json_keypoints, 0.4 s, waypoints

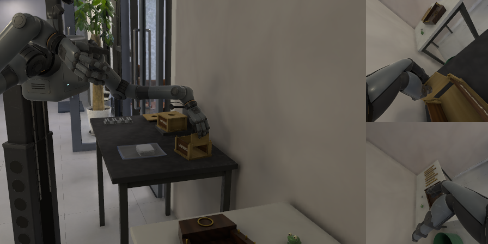R 409 -372 1351, 86 44 -27, 31 -86 -40, 96, tips 17 -13 122, 29 106 123, 6 107 125, -18 107 121. L 611 293 941, 22 10 -97, -60 80 -5, 0, tips 17 -40 123, 24 -55 124, 6 -55 124, -13 -55 120. Base. Camera 819 -1359 1460, -17 95 -26, 98 18 2
{"right": {"points": [306.1, -424.6, 1382.8, 390.9, -322.2, 1374.0, 427.3, -422.0, 1327.5], "thumb": [16.8, -12.7, 121.9], "index": [29.1, 106.0, 123.5], "middle": [5.6, 107.0, 124.6], "ring": [-18.0, 106.8, 121.1]}, "left": {"points": [584.3, 280.9, 1057.5, 604.9, 301.4, 940.6, 616.8, 285.4, 941.6], "thumb": [16.5, -39.6, 122.8], "index": [24.2, -55.0, 124.4], "middle": [5.6, -54.8, 123.7], "ring": [-13.3, -55.0, 120.0]}, "base": [0.0, 0.0, 0.000]}

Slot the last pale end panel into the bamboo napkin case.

{"right": {"points": [306.7, -424.7, 1382.4, 391.5, -322.2, 1373.6, 428.0, -422.1, 1327.2]}, "left": {"points": [584.5, 280.9, 1027.2, 605.1, 301.3, 910.4, 617.0, 285.2, 911.4], "thumb": [20.4, -67.7, 109.7], "index": [23.2, -37.0, 115.4], "middle": [5.6, -45.0, 118.7], "ring": [-13.3, -54.0, 120.0]}}
